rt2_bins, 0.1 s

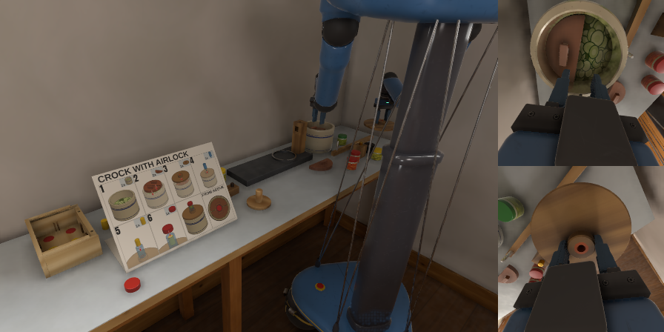R 571 -302 941, 0 0 -100, 0 -100 0, 47. L 592 51 947, 1 -1 -100, -85 -53 -1, 40. Base. Camera -969 665 1487, 88 -14 -45, -15 -99 1

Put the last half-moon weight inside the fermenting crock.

0 128 128 128 128 128 128 155 110 126 128 128 127 128 148 128 128 128
